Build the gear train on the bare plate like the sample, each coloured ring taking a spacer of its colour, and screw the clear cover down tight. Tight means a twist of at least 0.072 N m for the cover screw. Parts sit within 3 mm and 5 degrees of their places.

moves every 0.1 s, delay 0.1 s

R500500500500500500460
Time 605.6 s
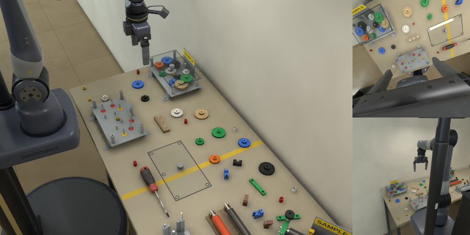C544 R470692523501600500537500407110e390614503

R498496502500500500460
R494490506500500500460
R487494514500500500460
R480505523500500500460
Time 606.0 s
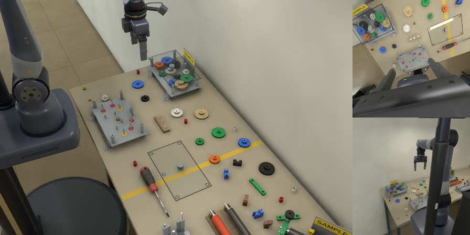C544 R468689525501600500537500407086e388614503

R475516529500500500460
R473523531500500500460
R474528530500499500462
R475531528
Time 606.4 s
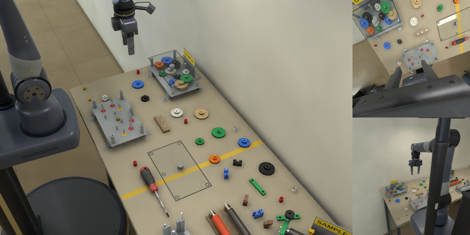C544 R457698538501600500537499407050e385614503

R477533526501500501500
R479534525
R482534521
R486531515
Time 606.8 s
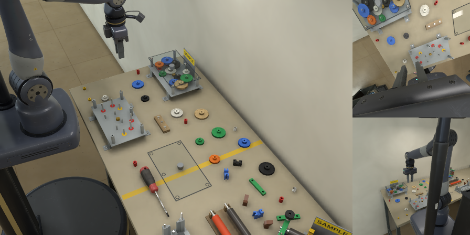C544 R448712550500600500537500407025e387614505

R492523508
R496515503
R499508501
hold
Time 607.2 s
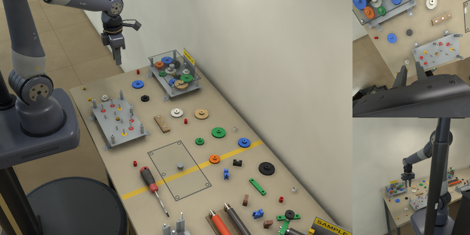C544 R444722553500600500537500407025e390615509

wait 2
R500500499
B500499500
B500493501
B499483502
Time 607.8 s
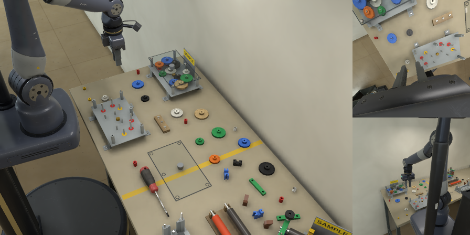C544 R445722553500600500537500407025e391615509

B499472504
B499461505
B499452507
B498445508
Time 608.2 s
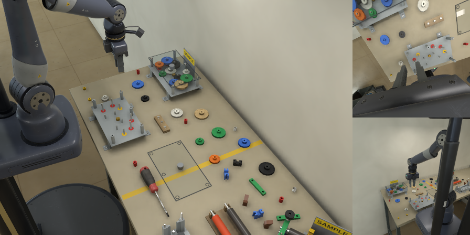C544 R449722541500600500538500408025e395615499

B498441508
B498437508
B498436509
B498436509
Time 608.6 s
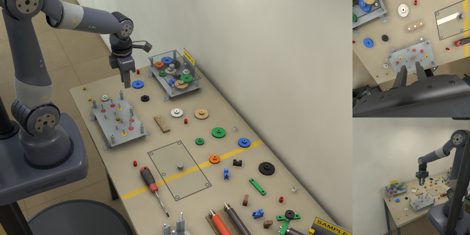C544 R457722518500600500541500409025e404615475

B498439508
B498443508
B498450507
B499459506
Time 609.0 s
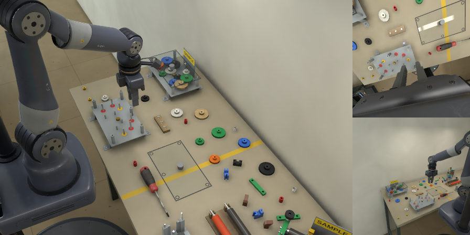C544 R465722495500600500543500410025e413615451

B499469504
B499479503
B500491501
hold
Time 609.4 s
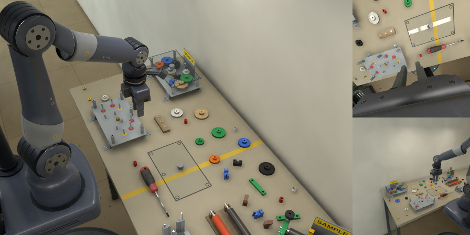C544 R469722485500600501544501410025e419615437

hold
hold
hold
R500493497
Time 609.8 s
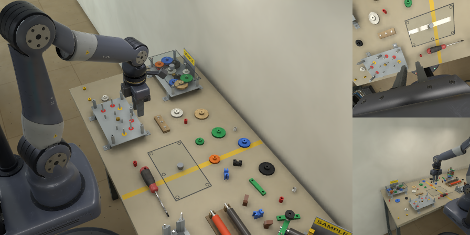C544 R469722485500600500544500410025e419615437

R498490495
R496505489
R494526484
R494537482
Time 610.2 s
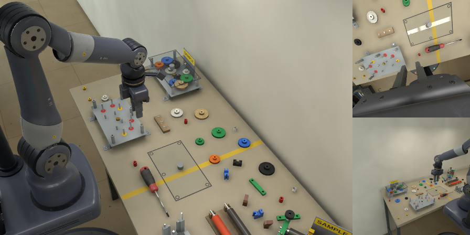C544 R468723482500600500544500410025e418614436

R494540483
R495542484
R495543485
R495542486
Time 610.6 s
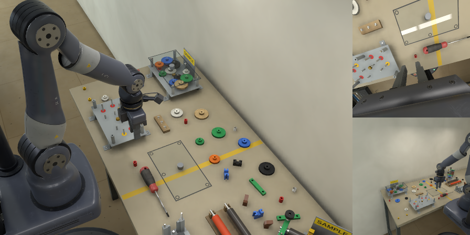C544 R466742475500600500544500410025e424616440

R496540487
R497536490500499500500
R498529494
R499520497
